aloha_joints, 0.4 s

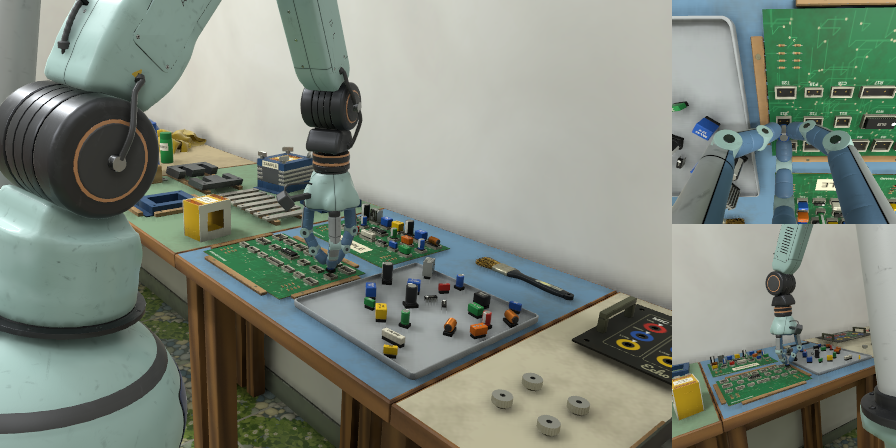R joints -25 23 120 -11 26 -35, 359 174 42, 3 0 -100, 36 93 1, 8, tips 0 -12 146, 10 6 146, -10 6 147. Torso joints 222. Base. Camera -108 -641 411, 48 82 -31, 87 -49 3
[-0.431, 0.402, 2.103, -0.196, 0.457, -0.608, 0.05, 0.000, -0.012, 0.146, 0.010, 0.006, 0.146, -0.010, 0.006, 0.147, 0.222, 0.000, 0.000, 0.000]

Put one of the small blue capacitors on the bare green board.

[-0.426, 0.415, 2.101, -0.179, 0.448, -0.627, 0.00, 0.000, -0.004, 0.142, 0.000, 0.000, 0.141, 0.001, -0.001, 0.140, 0.222, 0.000, 0.000, 0.000]
